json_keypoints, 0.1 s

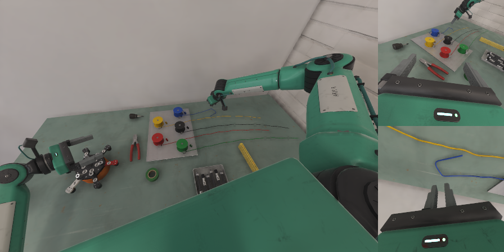R 697 -410 76, 43 -14 -89, -13 97 -22, 17. L 510 248 189, 39 -87 -30, -91 -41 1, 110. Base. Head -20 50. Camera 127 -27 642, 60 -22 -77, -34 -94 0
{"right": {"points": [645.4, -392.8, 182.4, 699.5, -427.6, 79.5, 694.7, -392.3, 71.6]}, "left": {"points": [463.7, 352.6, 225.0, 451.1, 221.3, 189.7, 569.6, 274.8, 188.2]}, "base": [0.0, 0.0, 0.000], "head": [-0.345, 0.874]}

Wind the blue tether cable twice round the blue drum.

{"right": {"points": [651.9, -361.9, 206.8, 695.2, -402.8, 100.8, 706.9, -365.1, 98.4]}, "left": {"points": [463.6, 352.9, 225.1, 451.1, 221.7, 189.8, 569.6, 275.2, 188.3]}, "base": [-0.1, 0.0, 0.000], "head": [-0.343, 0.875]}
